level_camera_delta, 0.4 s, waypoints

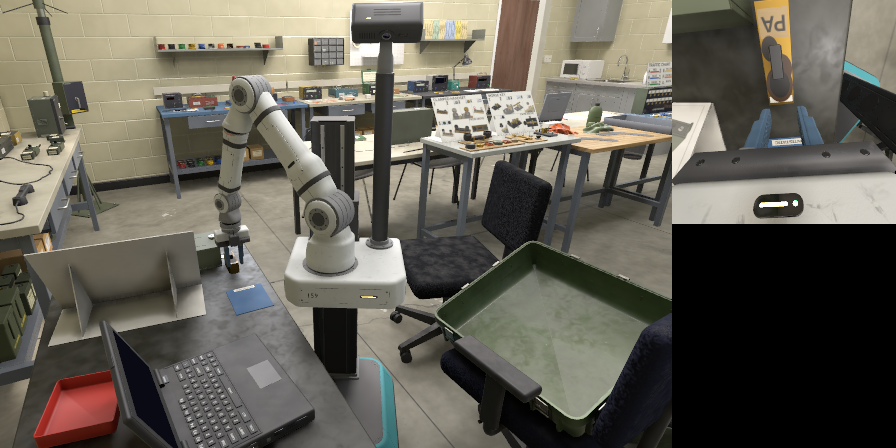R -360 694 1312, 1 100 -1, 90 0 43, 33. Base. Camera 1448, 0 39 92, 100 1 0

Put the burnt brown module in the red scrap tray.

R486487526500500500501 B500500500
